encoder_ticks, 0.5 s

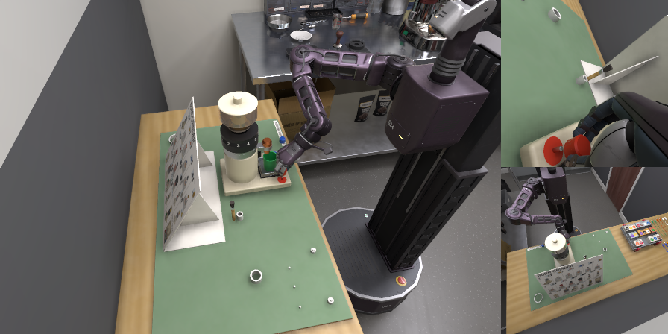R joints 92 34 -113 126 31 -71 75, 467 -42 885, 20 -19 -96, 87 49 8, 17, tips 13 23 104, 20 53 105, 6 54 105, -8 36 47, -18 35 43. Torso joints 630. Base. Camera 691 644 1665, -11 -68 -73, -98 18 -2
3092,2436,766,3484,2404,1237,2902,17,13,23,104,20,53,105,6,54,105,-8,36,47,-18,35,43,630,0,0,2048

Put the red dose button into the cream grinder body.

3070,2467,782,3466,2416,1312,2900,2,14,36,101,19,45,103,6,49,102,-8,35,48,-18,35,44,630,0,0,2048
